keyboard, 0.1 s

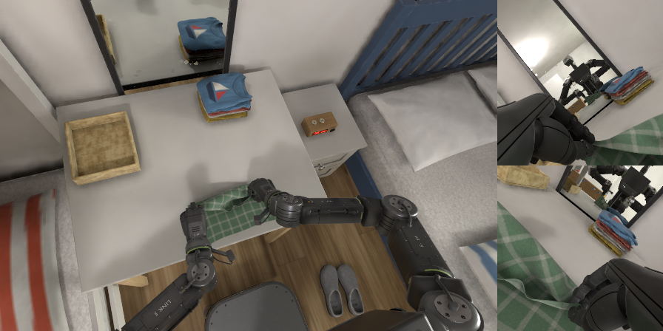R 151 919 296, -14 99 5, -36 -9 93, 0, tips 13 35 102, 19 44 104, 5 42 103, -9 36 47, -18 35 43. L -20 846 223, -9 78 61, 21 62 -76, 0, tips 12 -33 105, 21 -41 105, 4 -39 105, -9 -36 47, -19 -35 43. Base. Camera 1748, 14 91 39, 99 -15 0

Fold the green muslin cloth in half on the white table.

R> d1 r2 i1
